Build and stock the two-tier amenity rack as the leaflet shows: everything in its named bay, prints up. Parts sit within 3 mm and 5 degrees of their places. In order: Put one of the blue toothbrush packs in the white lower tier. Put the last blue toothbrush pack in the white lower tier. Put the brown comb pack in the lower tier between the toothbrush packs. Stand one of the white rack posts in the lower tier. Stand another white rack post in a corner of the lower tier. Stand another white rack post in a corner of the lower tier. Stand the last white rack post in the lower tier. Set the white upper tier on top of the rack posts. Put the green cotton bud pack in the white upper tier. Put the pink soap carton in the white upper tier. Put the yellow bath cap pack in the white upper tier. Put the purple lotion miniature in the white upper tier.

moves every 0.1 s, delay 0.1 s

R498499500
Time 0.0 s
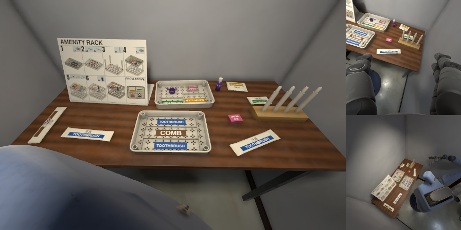C548 R618531270490565575597490522152t500408677i515590678m485590678e647517106 E540548

hold
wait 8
R498497501
R498495501e504506500
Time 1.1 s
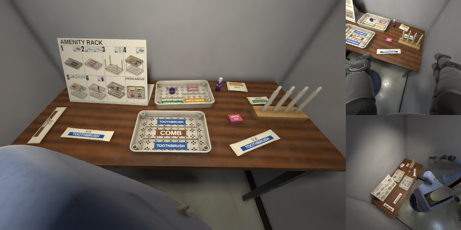C548 R618531270489565575597490522152t500408677i515590678m485590678e647517106 E540548

R498492500e504503501
R498489500e505501501
R498485500e505497501
R499482500e504493501
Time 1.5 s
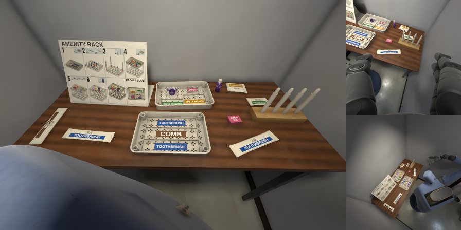C548 R618531270490565575597490522152t500408677i515590678m485590678e646517106 E540548

R499479500e504490501
R498476501e504488501
R498473501e503485500
R498471500e501483500
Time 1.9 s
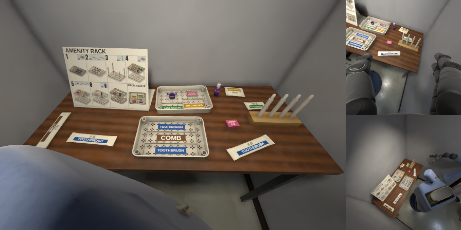C548 R618531270489565575597491522152t500408677i515590678m485590678e646515106 E540548

R498472500e502485500
R498477500e504490500
R499480500e505491501
R499477500e505489501
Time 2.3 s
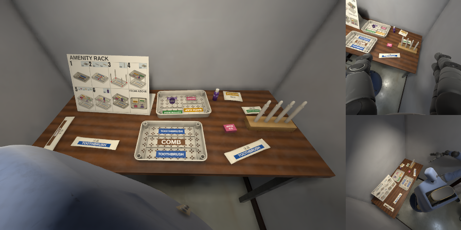C548 R618529270490565575597490522152t500408677i515590678m485590678e645515105 E540548

R498476501e505488501
R497476501e504488500
R498478500e504490500
R498477500e504490500
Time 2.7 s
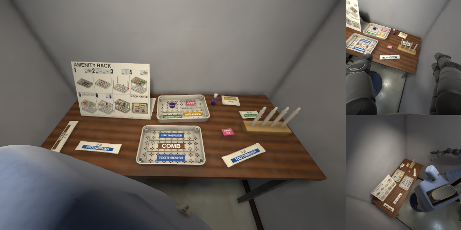C548 R618529271489565575597490522152t500408677i515590678m485590678e645515105 E540548

R498479500e505492501
R498480500e505491500
R498478500e505489500
R498475500e504487500
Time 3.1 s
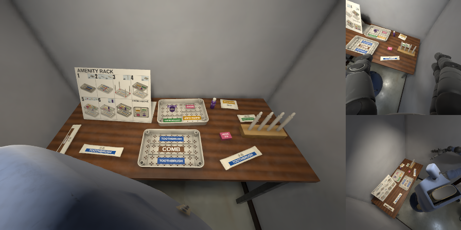C548 R618529270489565575597490522152t500408677i515590678m485590678e645515105 E540548

R498475501e505488501
R498477501e505490501
R498478500e504491500
R498478500e504491500
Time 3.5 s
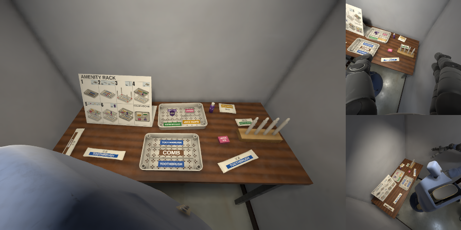C548 R618529271490565575597490522152t500408677i515590678m485590678e645514106 E540548

R498480500e505492501
R498478500e505490500
R498475500e504488500
R498476501e505489501
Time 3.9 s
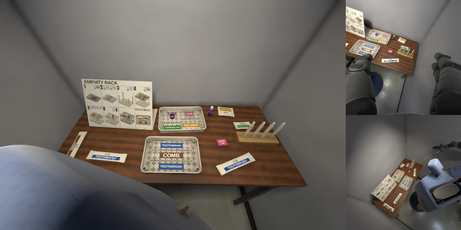C548 R618529271489565575597490522152t500408677i515590678m485590678e645514105 E540548

R498478501e505491501
R498479500e505492500
R498478500e504490500
R498478500e505490500
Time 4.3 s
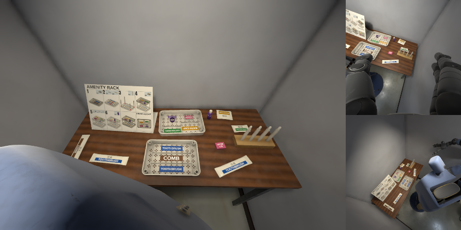C548 R618529271490565575597490522152t500408677i515590678m485590678e645514106 E540548

R498476500e505489501
R498474500e505487500
R498475501e505489501
R497478501e505491501
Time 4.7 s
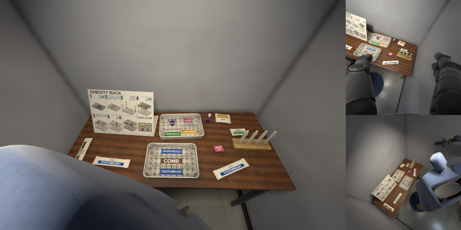C548 R618529271489565575597490522152t500408677i515590678m485590678e645515106 E540548

R498479500e505492500
R498477500e505490500
R498475500e505488500
R497474500e504488500
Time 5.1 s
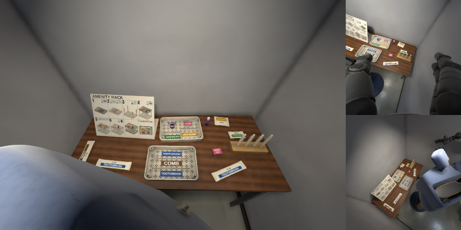C548 R618530271489565575597490522152t500408677i515590678m485590678e645515106 E540548

R498475500e505489500
R498478501e506491501
R498480501e507493501
R498483500e508496501
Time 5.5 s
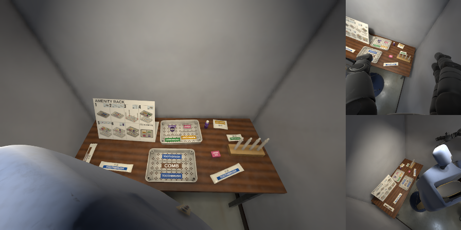C548 R618530271490565575597490522152t500408677i515590678m485590678e645515106 E540548

R498486500e507500501
R497489500e505503501
R497492501e504506501
hold
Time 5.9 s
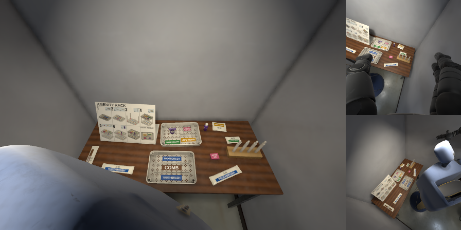C548 R618532271489565575597491522152t500408677i515590678m485590678e646516106 E540548

hold
R498498500
B498502503
B491506511
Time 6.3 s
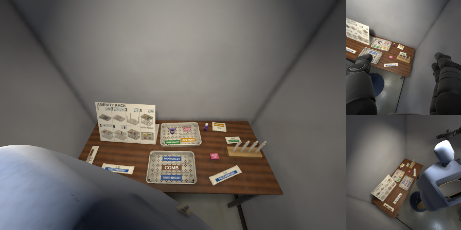C548 R618531271490565575597490522152t500408677i515590678m485590678e646516106 E540548

B482511522
B472516533
B464521542
B456525552
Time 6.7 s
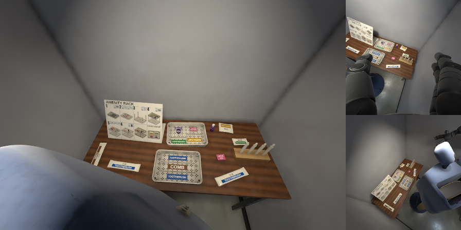C548 R617531271489565575597491522152t500408677i515590678m485590678e644515106 E540548

B450528559
B445531565
B441533569
B438534572
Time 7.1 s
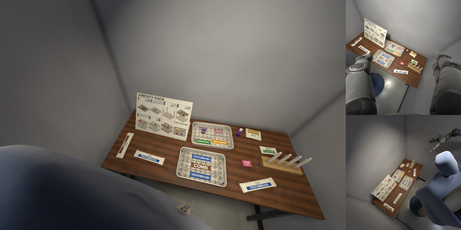C548 R617531270489566575597490522152t500408677i515590678m485590678e645516105 E540548

B438534572
B439534571
B442532568
B447530563
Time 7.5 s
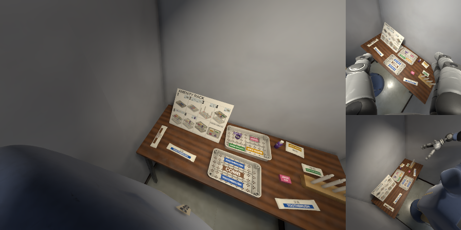C548 R618531270489566575597490522152t500408677i515590678m485590678e645516108 E540548

B452527556
B459523548
B467519539
B477514528
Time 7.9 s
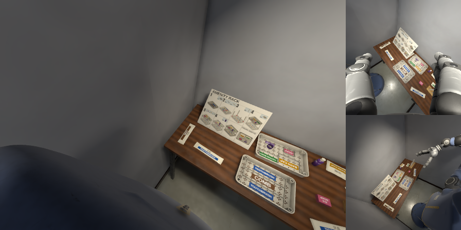C548 R619531270490566575597490522152t500408677i515590678m485590678e647517106 E540548

B486509517
hold
hold
hold
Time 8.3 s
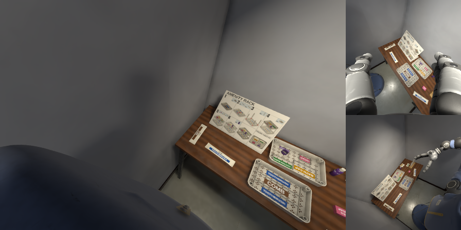C548 R619531270490565575597490522152t500408677i515590678m485590678e647517106 E540548

hold
hold
hold
hold
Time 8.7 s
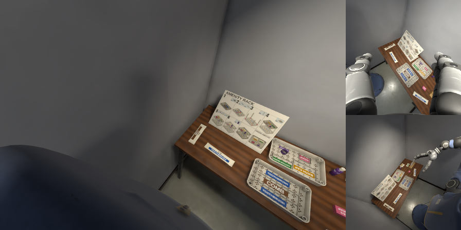C548 R618531271489565575597491522152t500408677i515590678m485590678e645516106 E540548

hold
hold
R498499500 E496500
E479500
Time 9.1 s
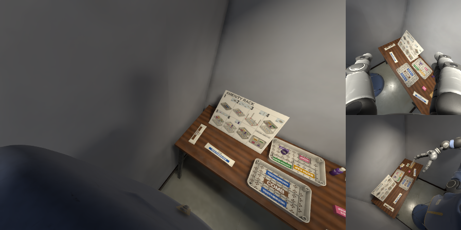C548 R618531271489565575597490522152t500408677i515590678m485590678e646516106 E540548

E449499
R497498501 E414498
E383498
E364498
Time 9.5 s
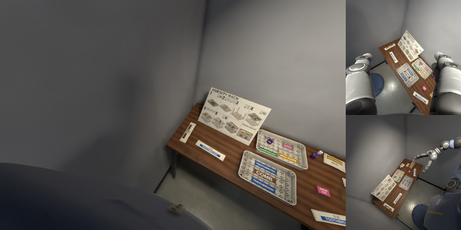C547 R610531289477565572592490537152t500408677i515590678m485590678e664516131 E531548

E360498
E370498
E395498
E431498
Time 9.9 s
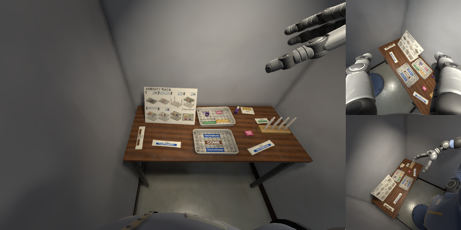C547 R569531334446565553563490577152t500408677i515590678m485590678e693516221 E502547

hold
hold
hold
hold
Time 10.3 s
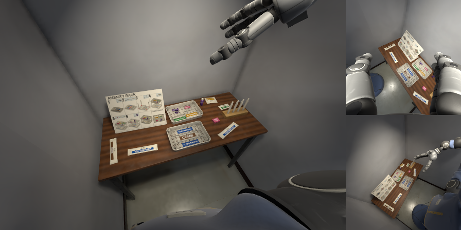C547 R535531349432565534537490592152t500408677i515590678m485590678e687516279 E485547

hold
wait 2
Re502508499
Re502503492
Re502499487
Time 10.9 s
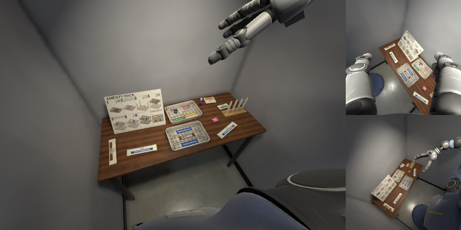C547 R535531350432566533537491593152t500408677i515590678m485590678e686515279 E485547

Re502497485
Re501495483
Re501494481
Re500492479
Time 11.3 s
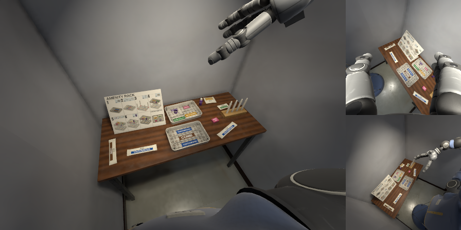C547 R535531350432566533537490593152t500408677i515590678m485590678e686509271 E485547

Re498489477
Re497488476
Re496487475
Re495485474
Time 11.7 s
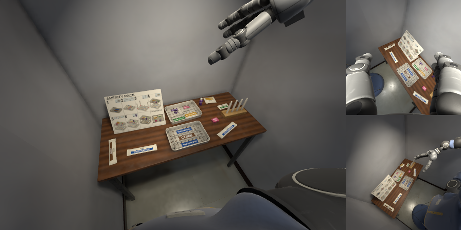C547 R535531350432566533537490593152t500408677i515590678m485590678e684500262 E485547

Re493483473
Re491482472
Re490481473
Re489481474
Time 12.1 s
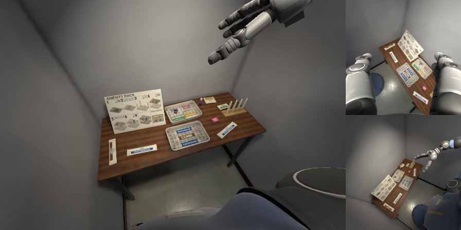C547 R535531350432566534537490593152t500408677i515590678m485590678e679489251 E485547

Re487479474
Re485479474
Re483478475
Re482478476
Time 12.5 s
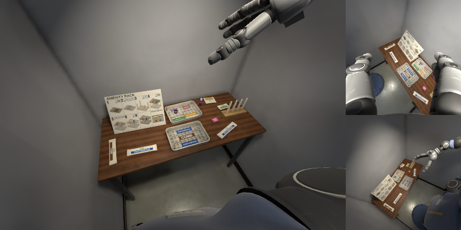C547 R535531350432566534537490593152t500408677i515590678m485590678e672478241 E485547

Re481478478
Re480478479
Re478478480
Re476478481
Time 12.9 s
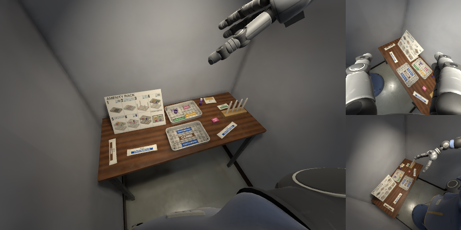C547 R535531350432566534537490593152t500408677i515590678m485590678e663467232 E485547

Re475477483
Re474477484
Re475479487
Re478483489
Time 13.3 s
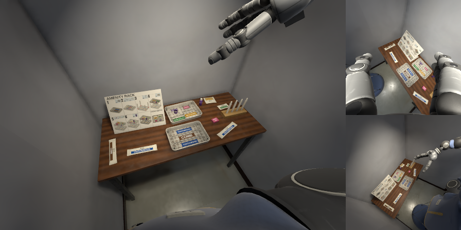C547 R535531350432565534537490593152t500408677i515590678m485590678e651455225 E485547

hold
Re497498497
hold
hold
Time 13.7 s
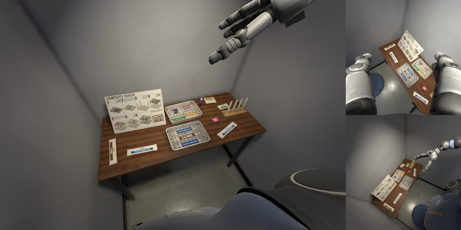C547 R535531350432565534537490593152t500408677i515590678m485590678e645450222 E485547

hold
R502508505497502494500t500502500i500498500m500498500e504501511
R507518512495505488500t500511500i500489500m500489500e503497524
R512527519492509482500t500512500i500488500m500488500e495487535
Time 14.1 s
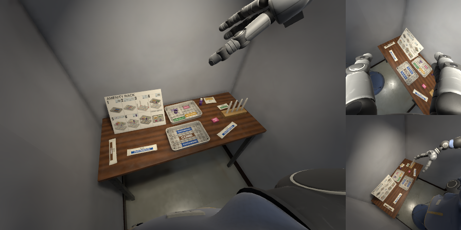C547 R536533352436570533538491592152t500409677i515589678m485589678e644449224 E485547

R515532523491511478500t500511499i500489499m500489499e483477544
R515532522492512477500t500508499i500490499m500490499e475474548
R513531520493513478500t500507500i500489500m500489500e474476551
R512529517494513479500t500506500i500488500m500488500e476481556
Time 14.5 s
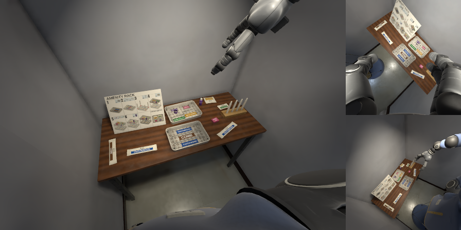C547 R544547360464588532549488587127t500424676i515573678m485573678e638441241 E485547

R514530516495513481500t500506500i500488500m500488500e479486560
R516532517497514484500t500507500i500488500m500488500e480491561
R518536518498516487500t500508500i500488500m500488500e490501565
R520540519499517494500t500508500i500488500m500488500e515523568
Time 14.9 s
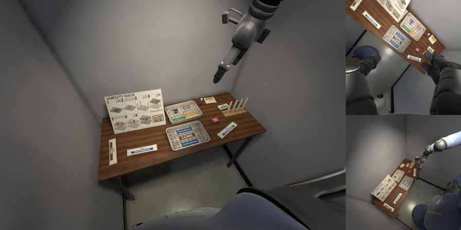C547 R551560368493595530561481577105t500432677i515559678m485559678e630435265 E485547

R522544519500518499500t500509500i500488498m500488498e536542568
R524545518501518502500t500509500i500488493m500488493e534543556
R523546516501519503500t500510500i500488489m500488489
R520545515501519504500t500509500i500494493m500494493
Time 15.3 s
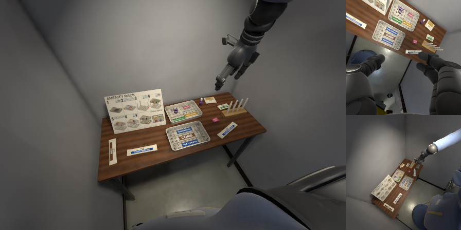C547 R561579376501596529578481560079t500442677i515544674m485544674e638448290 E485547

R518546515502520504500t500510498i500497494m500497494
R519547515502521504500t500512491
R521549515502521505500t500510491i500500499m500500499
R523549514502521505500t500508501i500495498m500495498
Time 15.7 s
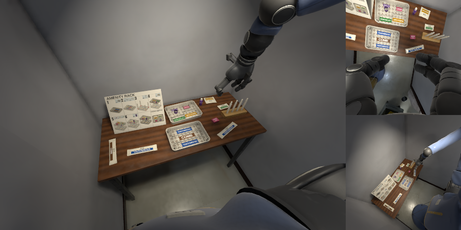C547 R569599384504595530593486534060t500456672i515538666m485538666e642458305 E485547

R523550513502521505500t500499500i500500499m500500499
R521549512502521505500t500503497i500499500m500499500
R520549511502521506500t500509494i500495499m500495499
R519548511503521506500t500501495i500502501m500502501
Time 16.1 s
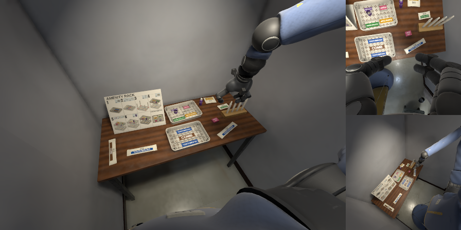C547 R579620389506595530600493505054t500460669i515537666m485537666e646471317 E485547

R519549511503520505500t500498497
R520550511503520505500
R519551511502520505500i500502500m500502500
R519550510502519505500
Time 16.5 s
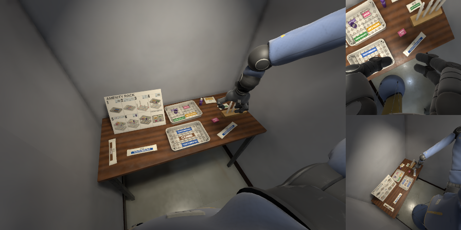C547 R587642395507595531597501476055t500461665i515538666m485538666e651486326 E485547

R519550510503518505500
R519550510503518505500
R519550510502517506500
R518550510502516506500e502534516
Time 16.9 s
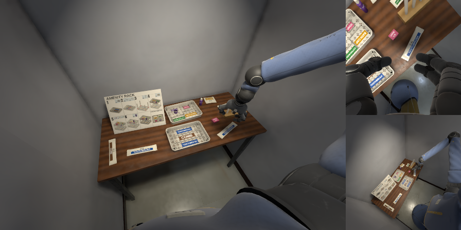C547 R594661399509595531589507454056t500460665i515539666m485539666e654501334 E485547

R518550510501515505500
R518550511501514505500
R517549511500512505500
R517547511500511504500
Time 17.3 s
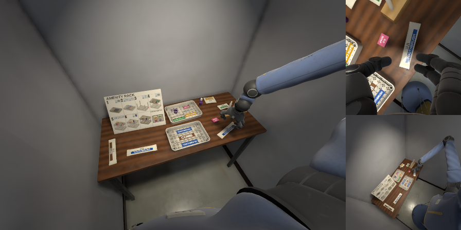C547 R603685404508595529574514434056t500460665i515539666m485539666e654514341 E485547

R514540510500509502500
R510529507500506501500
R506517504500504500500
R502506501
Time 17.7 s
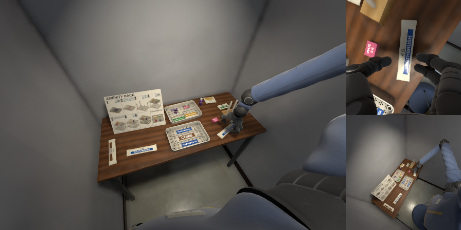C547 R609701408509596527565515426056t500460665i515539666m485539666e651526348 E485547

hold
hold
hold
hold
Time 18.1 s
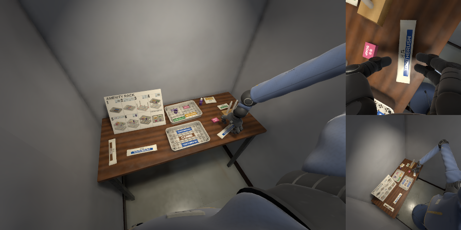C547 R609702409510596527565515425056t500460665i515539666m485539666e651527349 E485547

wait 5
R499497498
hold
R499497498
hold
